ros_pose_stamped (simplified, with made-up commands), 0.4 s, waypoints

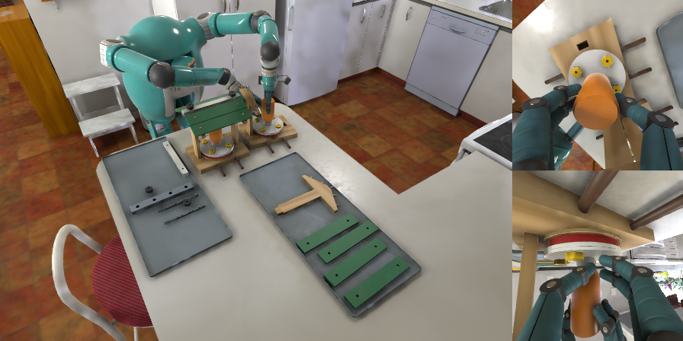R 537 154 73, 82 25 -52, -29 96 0, 4, tips 0 -11 145, 12 10 147, -12 10 146. L 586 144 139, 0 0 -100, 72 -69 0, 44, tips 0 30 144, 12 -30 146, -12 -31 146. Base. Camera 1431 -642 874, -55 47 -69, 65 76 0
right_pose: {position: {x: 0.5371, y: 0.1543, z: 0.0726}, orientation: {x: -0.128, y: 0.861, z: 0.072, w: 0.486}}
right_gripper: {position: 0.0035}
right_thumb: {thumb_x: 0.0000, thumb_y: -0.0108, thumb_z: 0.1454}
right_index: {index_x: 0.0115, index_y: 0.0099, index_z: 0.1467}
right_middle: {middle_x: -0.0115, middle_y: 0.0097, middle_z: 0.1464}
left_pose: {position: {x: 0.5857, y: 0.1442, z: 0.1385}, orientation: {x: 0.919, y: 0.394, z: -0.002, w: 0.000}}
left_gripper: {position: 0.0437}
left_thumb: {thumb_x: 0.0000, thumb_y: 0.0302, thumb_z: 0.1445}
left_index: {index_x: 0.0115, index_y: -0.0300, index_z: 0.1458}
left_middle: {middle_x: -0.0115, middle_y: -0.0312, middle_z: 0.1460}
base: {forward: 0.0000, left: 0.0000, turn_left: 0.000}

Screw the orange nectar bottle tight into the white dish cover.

right_pose: {position: {x: 0.5371, y: 0.1543, z: 0.0713}, orientation: {x: -0.128, y: 0.862, z: 0.072, w: 0.485}}
right_gripper: {position: 0.0038}
right_thumb: {thumb_x: 0.0000, thumb_y: -0.0110, thumb_z: 0.1450}
right_index: {index_x: 0.0115, index_y: 0.0100, index_z: 0.1467}
right_middle: {middle_x: -0.0115, middle_y: 0.0099, middle_z: 0.1463}
left_pose: {position: {x: 0.5860, y: 0.1446, z: 0.1375}, orientation: {x: 0.909, y: 0.418, z: -0.002, w: 0.000}}
left_gripper: {position: 0.0487}
left_thumb: {thumb_x: 0.0000, thumb_y: 0.0336, thumb_z: 0.1447}
left_index: {index_x: 0.0115, index_y: -0.0331, index_z: 0.1461}
left_middle: {middle_x: -0.0115, middle_y: -0.0344, middle_z: 0.1463}
